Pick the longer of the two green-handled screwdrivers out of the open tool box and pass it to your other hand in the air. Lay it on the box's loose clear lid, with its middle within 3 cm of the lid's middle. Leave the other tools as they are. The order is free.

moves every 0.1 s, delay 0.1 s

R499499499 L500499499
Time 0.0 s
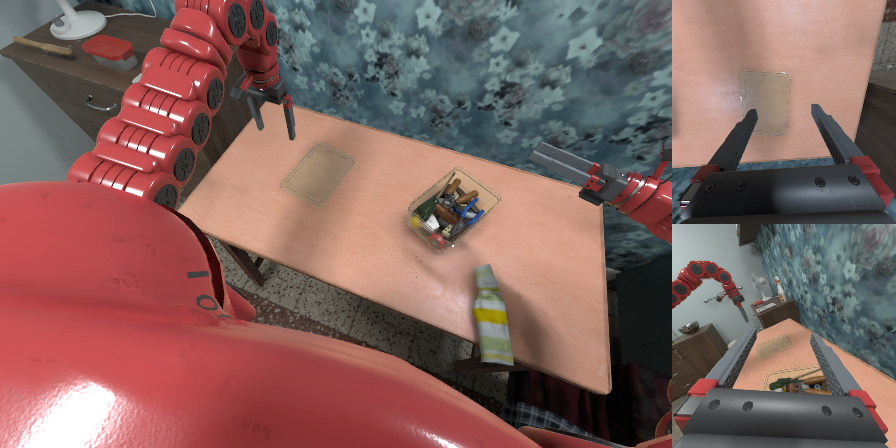C561 R598607348427508568565540565080e625593258 L461631388500600500408500539080e445565341

R499502501499502500500
R497508503497505500500
R495512504495506500500e491503496 Le500500502
R494514504495506500500e489508496 Le500500502
R494512503496505499500e489513496
R497508504497505499500e489515498
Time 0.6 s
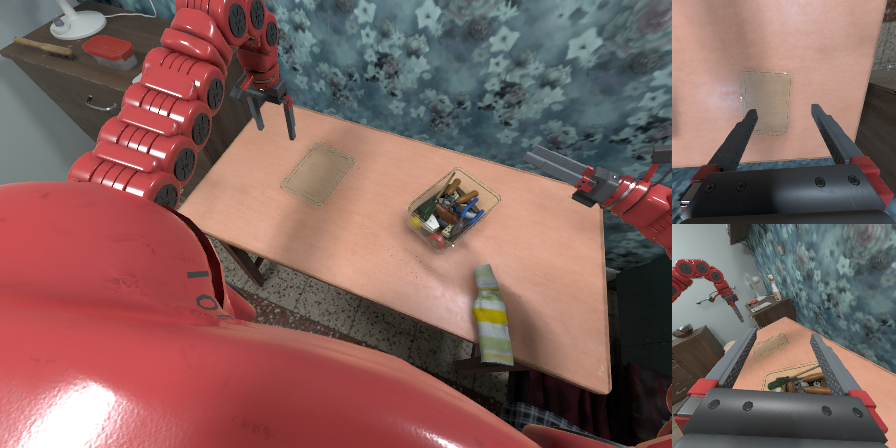C561 R597610350431511572568543559080e622594257 L461631388500600500408500539080e445565341

R492500505499502499500e485521503
R484493505501499498500e479529511
R484493505502499497500e471538517 L499499499
R495502504499504498500e463544520
R507516503494510501500e456546522
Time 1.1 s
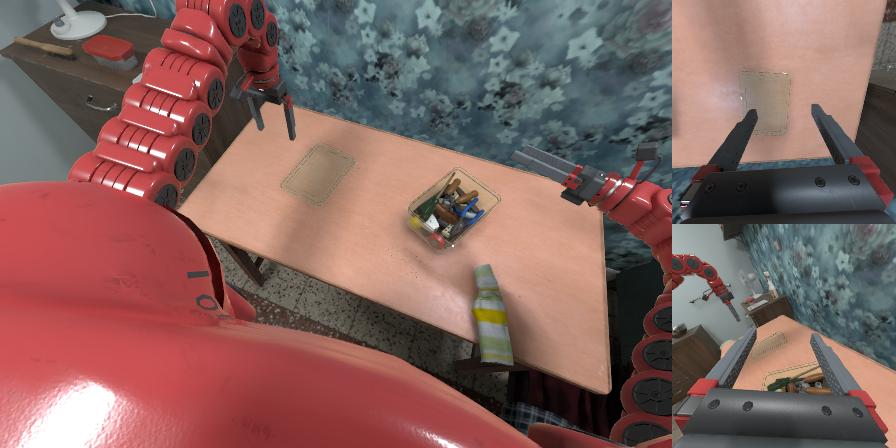C561 R593610352432513572570541558080e613605260 L461631388500600500408500539080e445565341

R509526503491514503500e448542525
R503530504489515503500e442534530
R495528505489514502480e441524530
R489527505489514501500
R486528504489514501500
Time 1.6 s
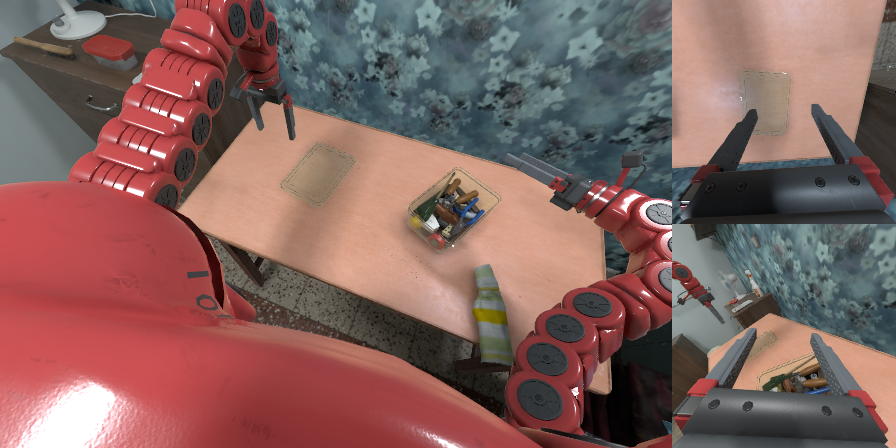C561 R595619354445520581578548540080e592618271 L461631388500600500408500539080e445565341

R484528504488516500500
R480531503487517500500
R477530502486518499500
R474530500486519499500
R473528498486519498500
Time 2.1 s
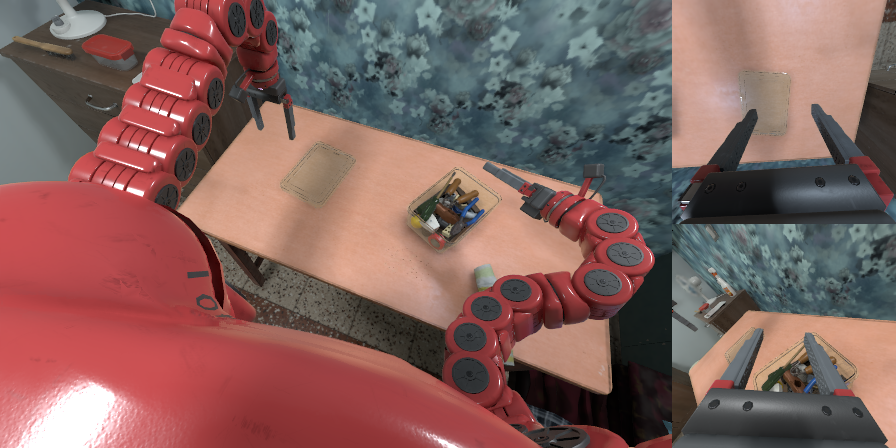C561 R589631355464534587583554513060e570628276 L461631388500600500408500539080e445565341

R471527497486520498500
R469525495486520498500
R468524493486520498500
R467522491487519498500
R466523488487519499500
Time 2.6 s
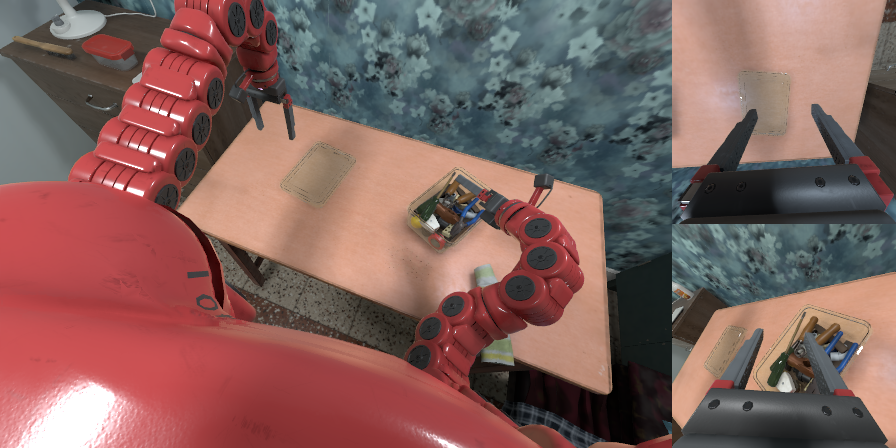C561 R578643353489552584582552478060e557639269 L461631388500600500408500539080e445565341

R467521487488518499500
R470519487489516500500
R474516488490514500500e512497490
R481511490493511500500e511494496
R487507493495508500500e509494499
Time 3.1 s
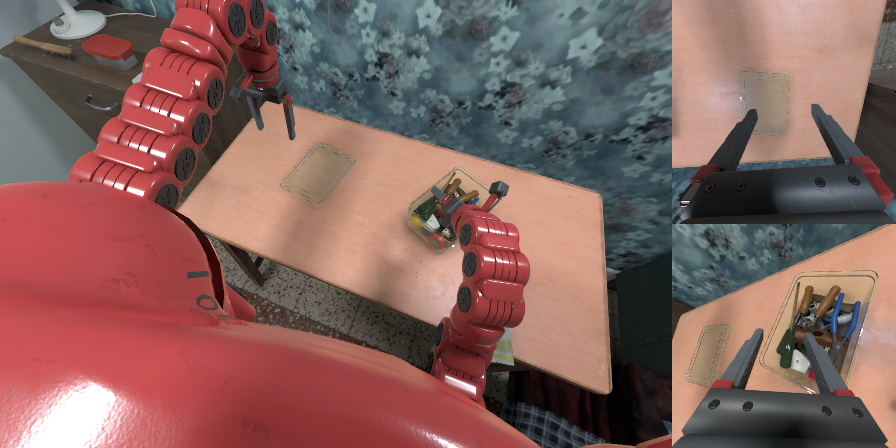C561 R566652348508565575575546452060e559641262 L461631388500600500408500539080e445565341

R493504495e508495500
Re508496501
hold
Re508497500
hold
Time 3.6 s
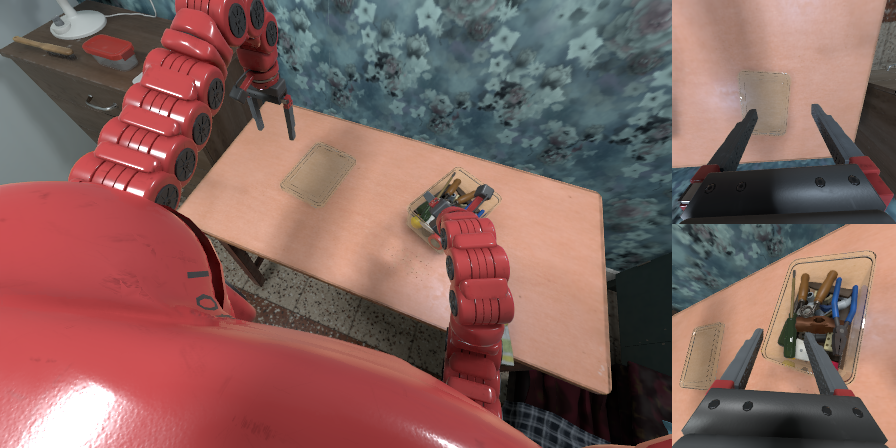C561 R564653347512568573572544447060e561640261 L461632388500600500408500539080e445565341

hold
hold
hold
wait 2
R502506502500500499472e506500500
R504514505e512501498
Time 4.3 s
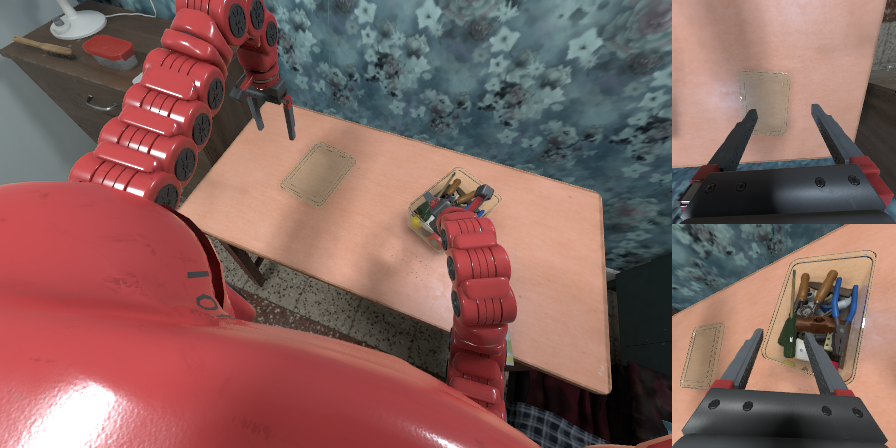C561 R564654347512568573573544447060e563640261 L461632388500600500408500539080e445565341

R506521507499500498500e517500497
R506524508499501498500e519498497
R505522509e518497498
R503521508e516496499
R501516508e512496501
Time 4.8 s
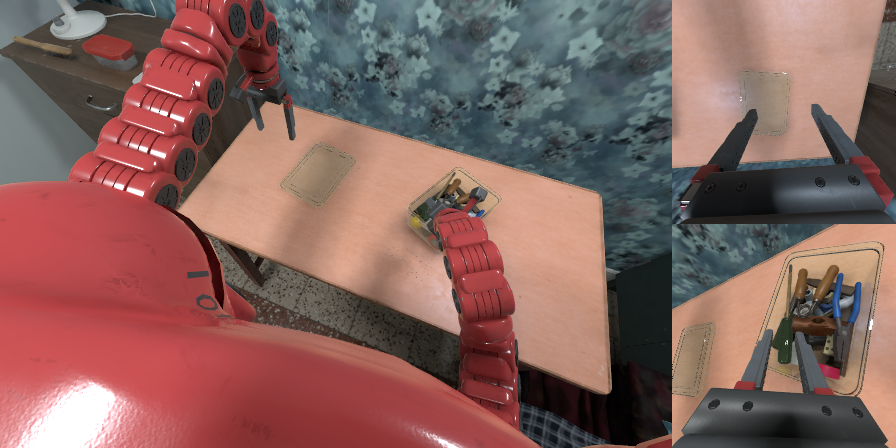C561 R566662351514568571573542446032e569639260 L461632388500600500408500539080e445565341

R499513506e509496501
R499508504
R500504502
hold
R500499499500500500468
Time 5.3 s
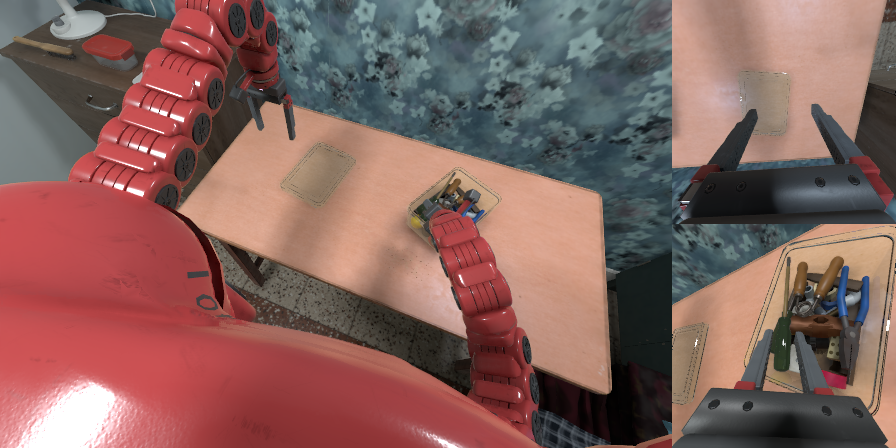C561 R566666353514568572573542446032e571638260 L461631388500600500408500539080e445565341

hold
hold
hold
R500497499
R500488497e505492502
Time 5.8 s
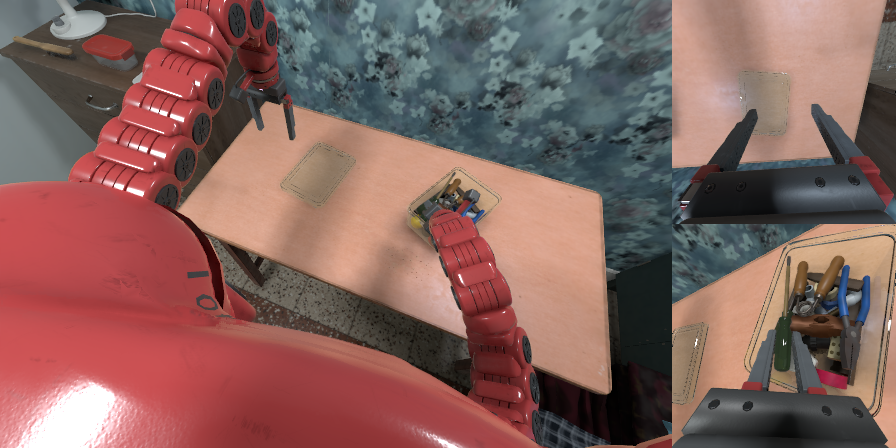C561 R565666353514568572573542446023e571638260 L461632388500600500408500539080e445565341

R500477496e511482503
R500466494e518471505
R499460493e521464506
R499462493e520464506
R499469493
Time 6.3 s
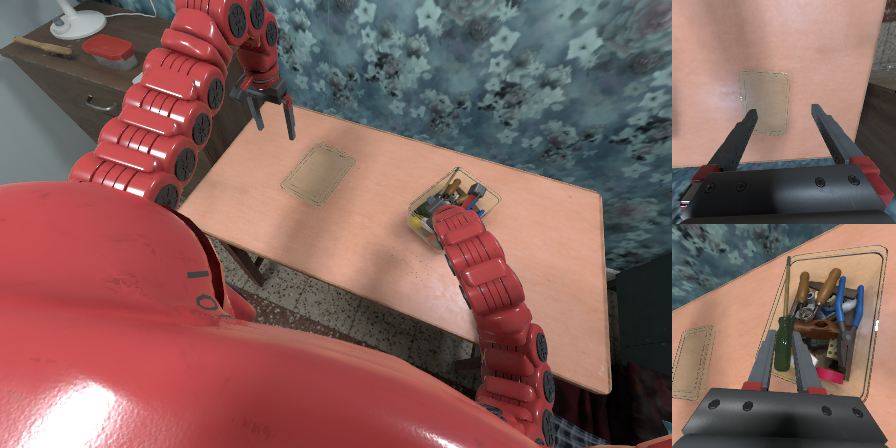C561 R565656352514568572573542446023e577628262 L461631388500600500408500539080e445565341

R500480495
hold
hold
hold
hold
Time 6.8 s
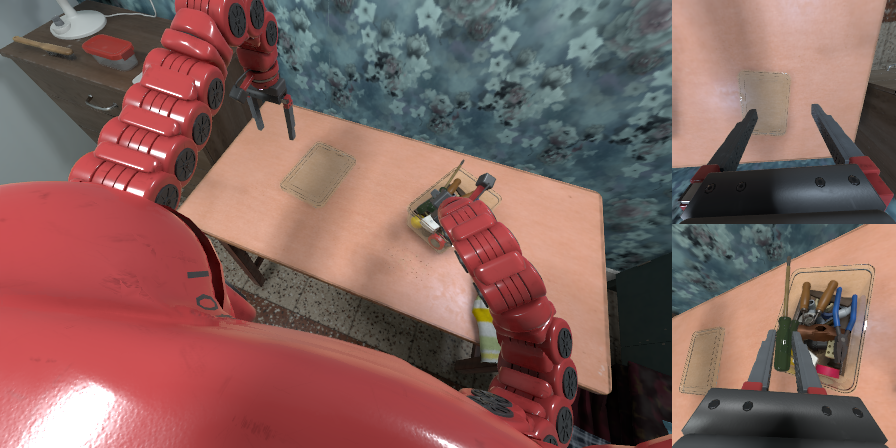C561 R565650350514568572573542446023e579624263 L461631388500600500408500539080e445565341

hold
hold
R501498498
hold
hold
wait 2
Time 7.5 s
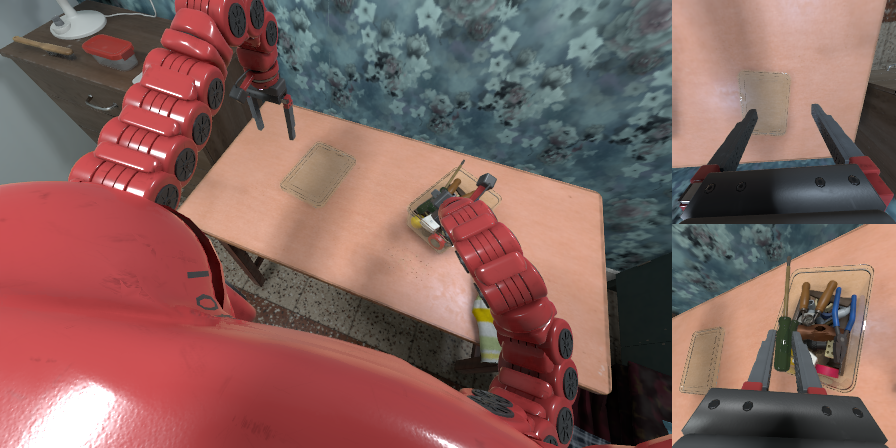C561 R565650350514568572573542446023e579624263 L461631388500600500408500539080e445565341

R497498502501499501500 L509499505501499497500
R493496505501498502500 L520500512502498494500
R488495510501497504500 L536501521504497489500
R485493515501497506500 L549502527506496485500
R480492520502496508500 L559502529508494482500
R476490523503495509500 L566502528509494480500
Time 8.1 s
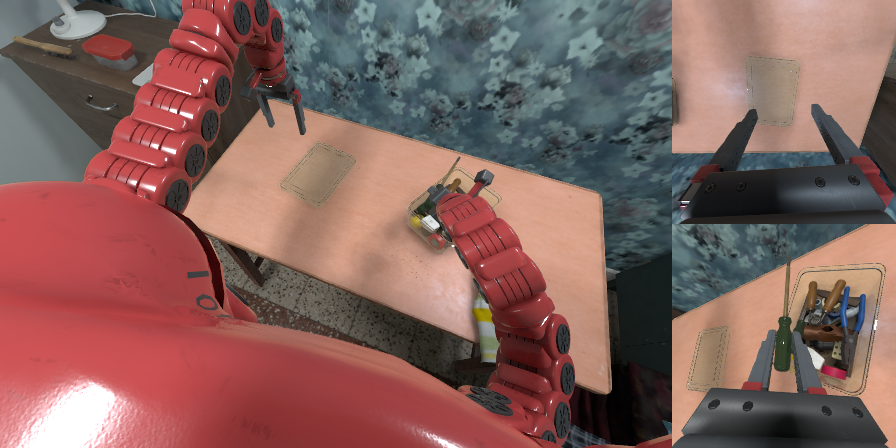C561 R562649354509568572573545448023e578623266 L472632394512599504407509536080e448568346

R473488526503495510500 L570503523509493478500
R472487527503494510500 L571502516509493477500e513529498
R472488528503494511500 L571502509509493477500
R472489526503494511500 L569500502509493477460
R476490521503496509500 L559498497508495481460e519537481
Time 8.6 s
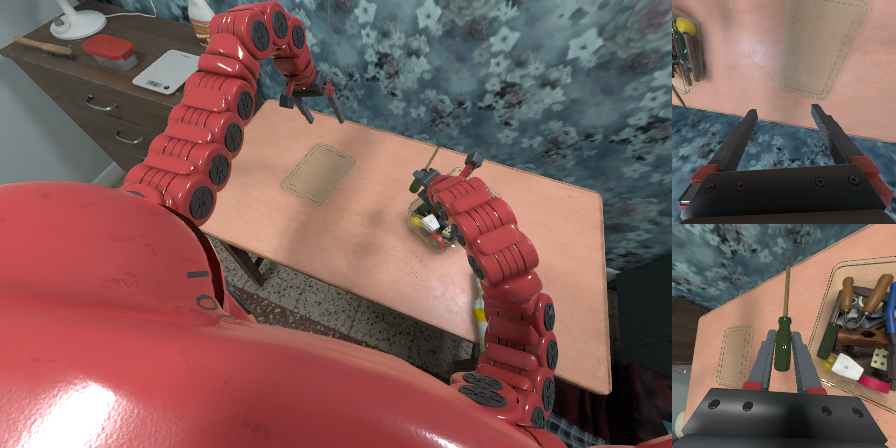C561 R551645364495566575569556455023e574623275 L498635402538591516410532530080e454579344

R483492516502497507500 L548495494507496484461e528543481
R488493511501498505500 L537495493506497488500e538545481
R491494509501498504500 L530497493505496490500e543541481
R491495508501498504500 L527501490503496491500e545536481
R490495509501498504500 L532501486504496489500e552535476
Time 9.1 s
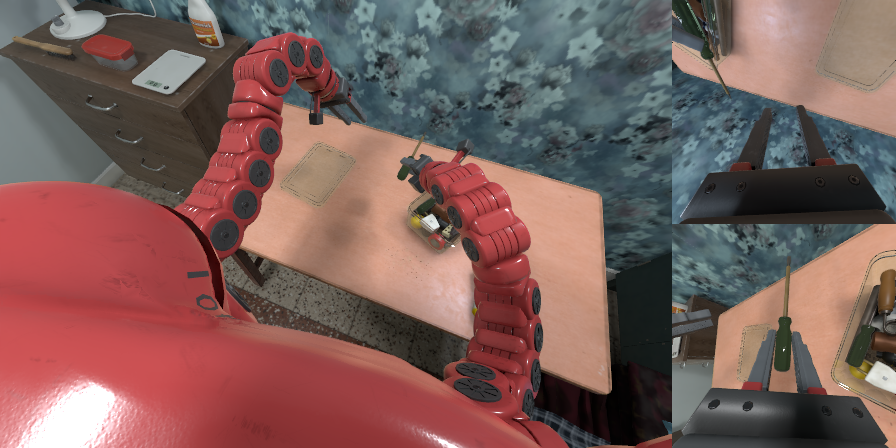C561 R545642371486564576566563459023e572623280 L516633400553581526416546529036e468595336

R488494511501498505500 L540501480504496487500e560535470
R487494512502497505500 L545502476505496485500e562537465
R486493512502497505500e495501507 L545503473504495486500e558535464
R488494511502498504500e492502510 L539502474504496488500e546531467
R491494509501498503500e494502507 L530500479504497491500e533524474
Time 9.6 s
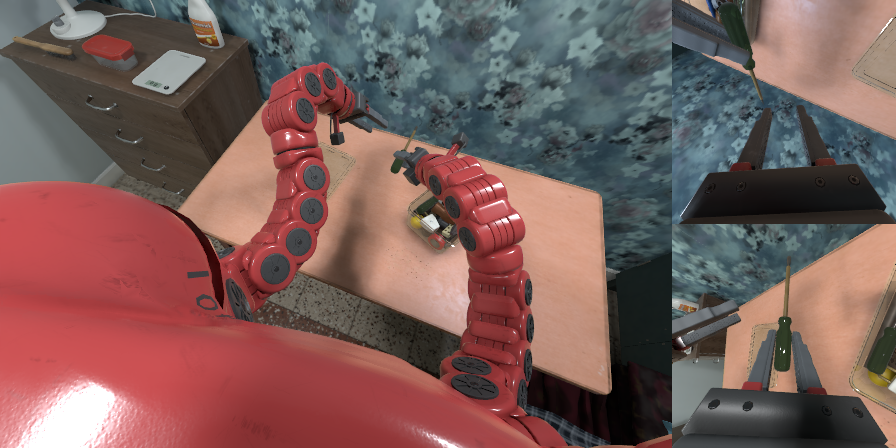C561 R540641375479562576563568462023e569623283 L531634393565568533424559527036e489608324

R494495506501499502500e495501506 L521499484503498494500e520517482
R496496504 L512498491e511511491
R497497501500500501500 L507499494e505507497
R498498500
hold
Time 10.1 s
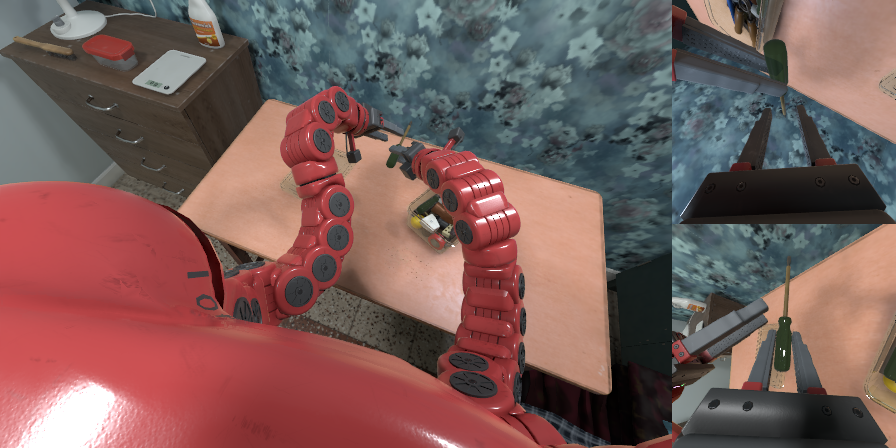C561 R538640378477561576562570463023e568623285 L537635388569563536428564527036e495613319

hold
L500498499
hold
hold
R500499499
hold
L499498498
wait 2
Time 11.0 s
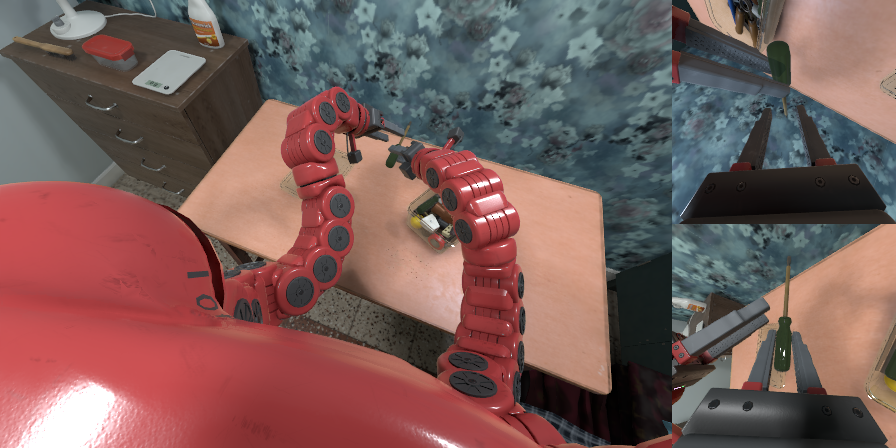C561 R538640378477561576561570463023e568623285 L538634388569563536428564527036e495613319

L500498498
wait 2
L506504502
L513510505
L519515508
L520517509
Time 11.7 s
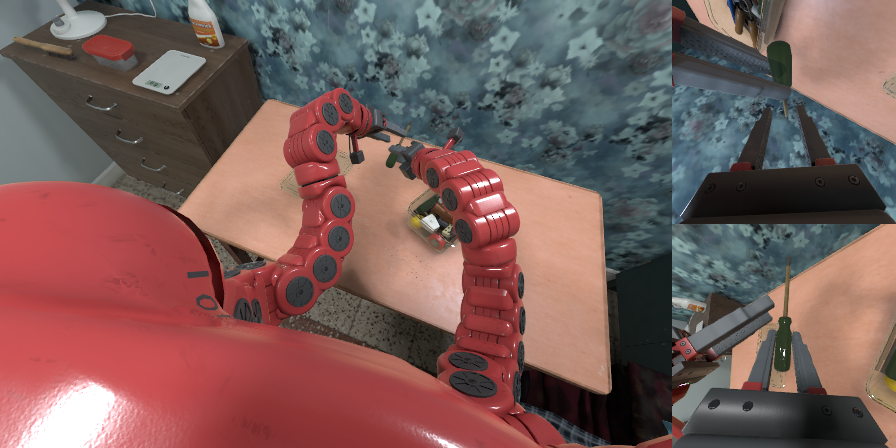C561 R538640378477561576561570463023e568623285 L541637389569563536428564527036e495614319

Re500500501 L519516508500500499500e498512507
Re500500500 L515512507e497512507
L510508504
hold
hold
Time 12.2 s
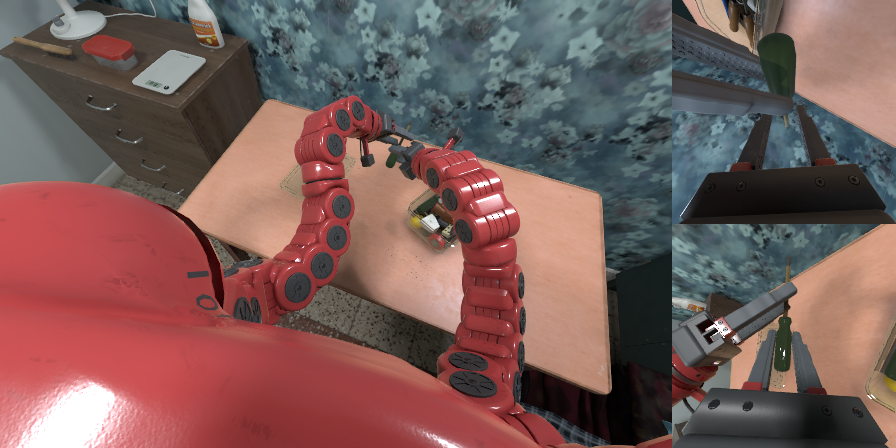C561 R538640378477561576561570463023e568623285 L546642392569563536428564527036e495617321

L500498500501500500464
hold
hold
hold
hold
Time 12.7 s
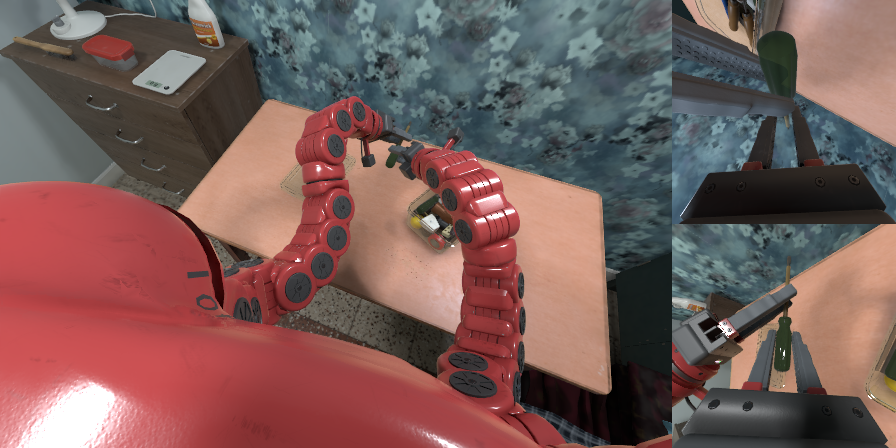C561 R538640378477561576561570463023e568623285 L546642392569562536428564527007e495618321

hold
L500498499
hold
hold
R499499499500500500526
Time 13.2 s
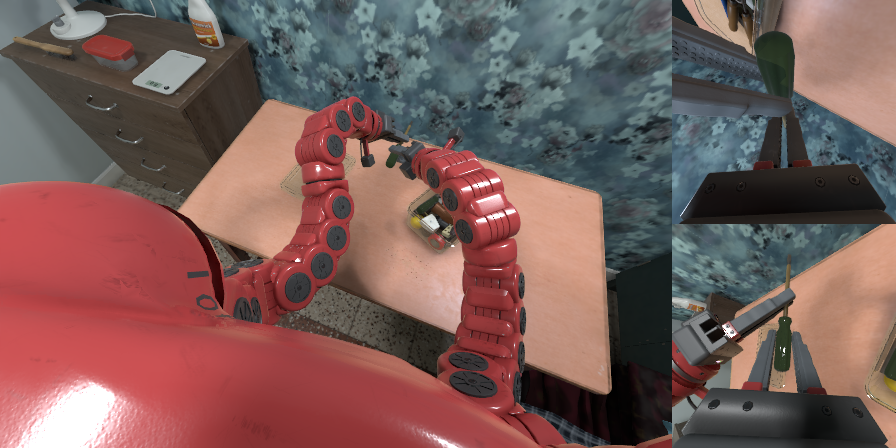C561 R538640378476561576562570463023e568623285 L546642392570562536428564528006e495618321

hold
hold
hold
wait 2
R502495495
R504490488
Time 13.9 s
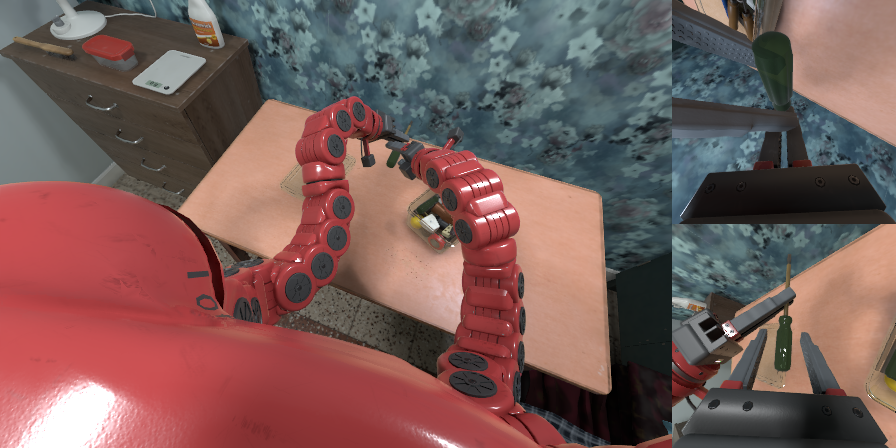C561 R538640378476561576562570463049e568623285 L546642392569562536428564527006e495618321

R508483480500500500531
R513478473500501500500
R516478473 L494502500501500502500
R517482477500502500500 L484508501502499505500
R515489485 L470517504505499509500
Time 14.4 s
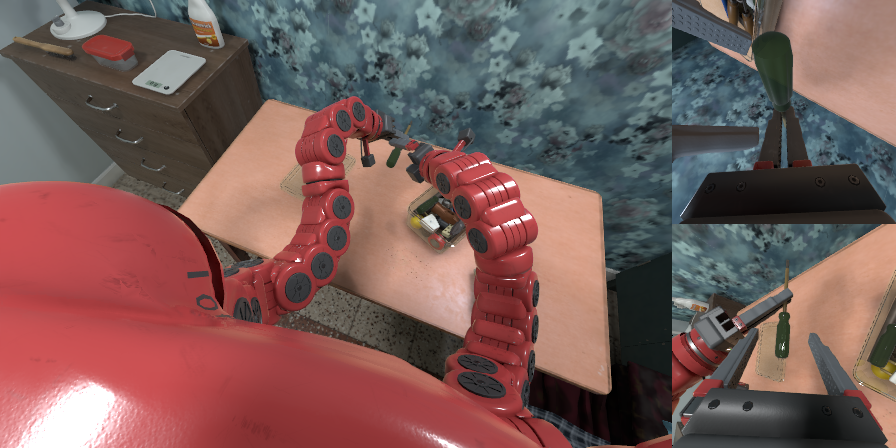C561 R542634370477561576561570463080e574620280 L546642392569563537428563528006e494618321

R509493492 L454527507508498513500
L443535508510498517500
L434540509511498520500
L431540509511498521500
L430540510511498522500
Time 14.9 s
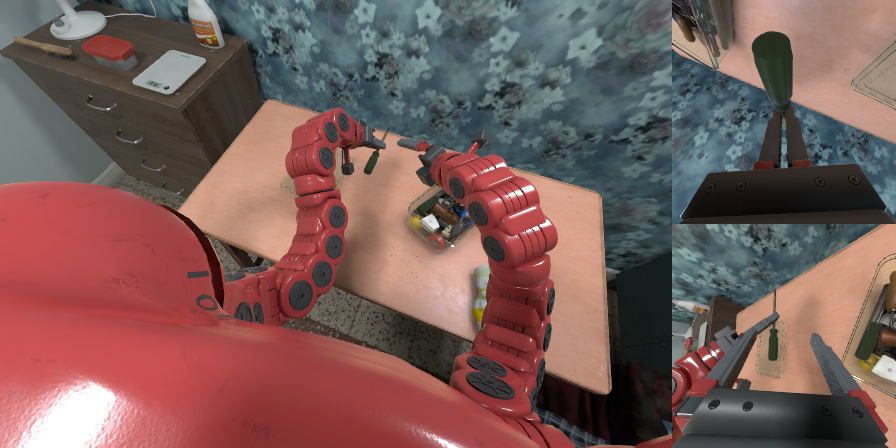C561 R545632367478561576561570462080e576620279 L527654395556569546417545532006e489627318

L429540510511497521500
L429539510512497521500
L433537510512497520500
L439533509511497519500
L450528507508498516500
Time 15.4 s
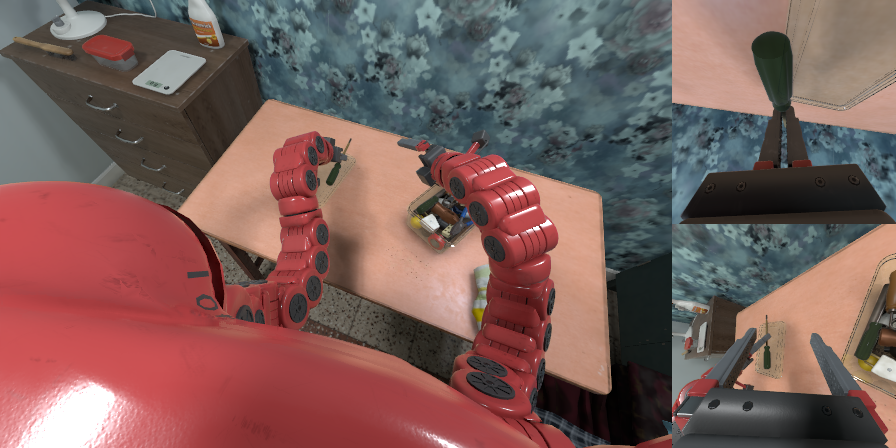C561 R545632367478561576561570462080e576620279 L500670400534574558407516534006e480639314

L461521505506498512500
L474514502504499508500
hold
hold
hold
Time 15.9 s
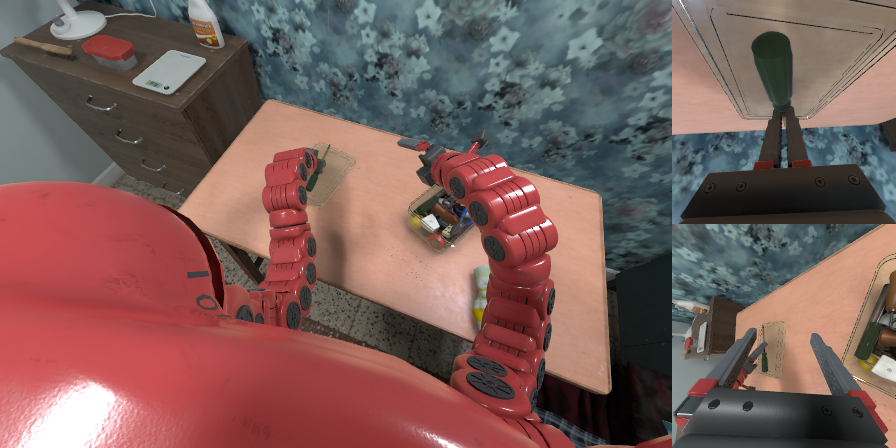C561 R545632367478561576561570462080e576620279 L487677402523573564406500533006e475643311

hold
L500499500
L499501500
L499503500
L499505500
L500506500
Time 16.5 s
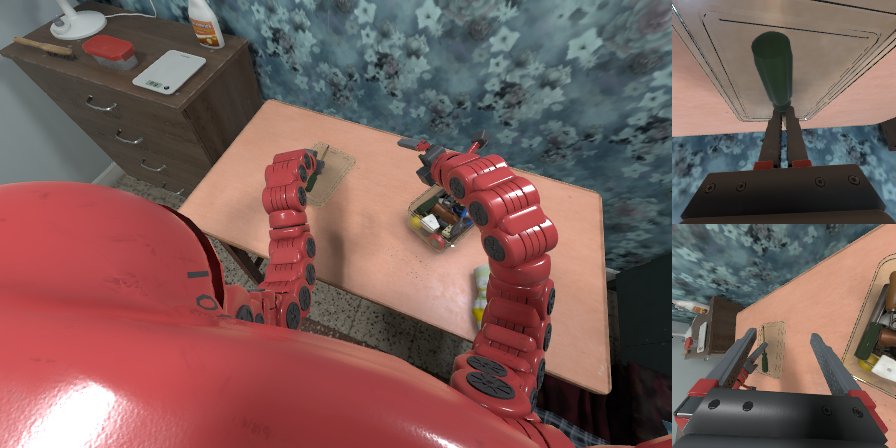C561 R545632367478561576561570462080e576620279 L487678402523573564406500533006e475644311

L500506500
L500506500
L500505500
L500499499
hold
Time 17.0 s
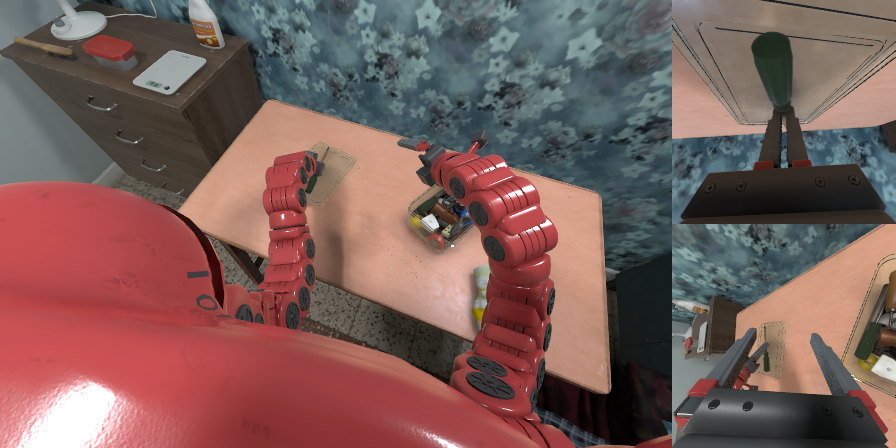C561 R545632368478561576561570462080e576620280 L487680403523573564406500533006e475645311

hold
hold
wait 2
L500499500500500500522
hold
hold
